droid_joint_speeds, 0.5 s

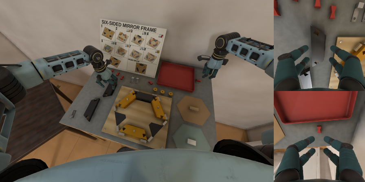R joints 88 59 -105 65 89 -78 33, 521 -485 78, -6 -13 -99, 90 -43 0, 22, tips 19 -19 131, 19 19 131, -19 19 131, -19 -19 131. L joints 81 33 -99 81 -89 73 -63, 517 130 52, -5 -11 -99, -35 -93 12, 55, tips 19 35 131, 19 -35 131, -19 -36 131, -19 35 131. Torso joints 752. Base. Head -5 58. Camera 123 -6 587, 53 -5 -85, -9 -100 0

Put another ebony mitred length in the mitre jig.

[0.00, 0.00, 0.00, 0.00, 0.00, 0.00, 0.00, 0.80, 0.000, 0.000, 0.000, 0.000, 0.000, 0.000, 0.000, 0.000, 0.000, 0.000, 0.000, 0.000, -0.03, -0.02, -0.01, -0.03, -0.01, -0.03, -0.01, 0.51, 0.000, 0.000, 0.000, 0.000, 0.000, 0.000, 0.000, 0.000, 0.000, 0.000, 0.000, 0.000, 0.000, 0.000, 0.000, 0.000, 0.00, 0.00]
